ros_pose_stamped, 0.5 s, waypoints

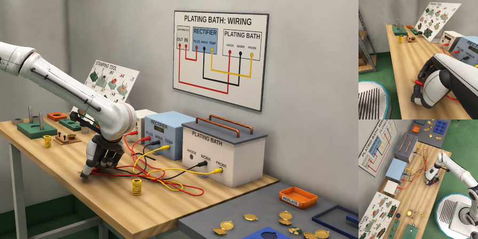R 485 -172 803, -32 28 -90, 65 76 1, 11, tips 24 43 155, 25 90 157, 9 61 105, -14 57 95, -30 55 85. Base. Camera -62 -1312 1323, 61 75 -26, 78 -62 2
pose: {position: {x: 0.4846, y: -0.1719, z: 0.8032}, orientation: {x: -0.337, y: -0.916, z: -0.080, w: 0.203}}
gripper: {position: 0.0109}
thumb: {thumb_x: 0.0244, thumb_y: 0.0433, thumb_z: 0.1549}
index: {index_x: 0.0246, index_y: 0.0898, index_z: 0.1571}
middle: {middle_x: 0.0090, middle_y: 0.0612, middle_z: 0.1053}
ring: {ring_x: -0.0145, ring_y: 0.0567, ring_z: 0.0948}
little: {little_x: -0.0305, little_y: 0.0553, little_z: 0.0850}
base: {forward: 0.0000, left: 0.0000, turn_left: 0.000}

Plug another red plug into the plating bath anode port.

pose: {position: {x: 0.4844, y: -0.1717, z: 0.8018}, orientation: {x: -0.337, y: -0.916, z: -0.079, w: 0.205}}
gripper: {position: 0.0113}
thumb: {thumb_x: 0.0245, thumb_y: 0.0434, thumb_z: 0.1549}
index: {index_x: 0.0241, index_y: 0.0902, index_z: 0.1576}
middle: {middle_x: 0.0089, middle_y: 0.0615, middle_z: 0.1057}
ring: {ring_x: -0.0146, ring_y: 0.0578, ring_z: 0.0952}
little: {little_x: -0.0299, little_y: 0.0546, little_z: 0.0842}
base: {forward: 0.0002, left: 0.0000, turn_left: 0.000}
